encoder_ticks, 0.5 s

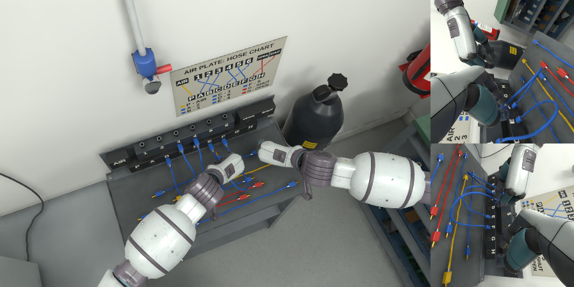R joints 67 58 -76 114 26 -45 8, 704 -217 956, 51 -30 -81, 57 82 6, 7, tips 21 39 153, 23 78 155, 8 55 93. L joints 65 33 -71 101 40 -43 -25, 726 -48 936, 60 3 -80, -11 99 -5, 1, tips 21 -44 152, 24 -74 155, 9 -56 78. Torso joints 547. Base. Camera 347 153 2059, 36 -17 -92, -37 -93 2
2813,2703,1188,3344,2341,1533,2142,7,21,39,153,23,78,155,8,55,93,2785,2420,1240,3201,2507,1557,1762,1,21,-44,152,24,-74,155,9,-56,78,547,0,0,2048

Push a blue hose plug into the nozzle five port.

2804,2703,1199,3355,2316,1491,2177,7,21,39,153,23,78,155,8,55,93,2827,2373,1215,3067,2614,1626,1653,0,26,-71,141,29,-46,143,9,-56,78,547,0,0,2048
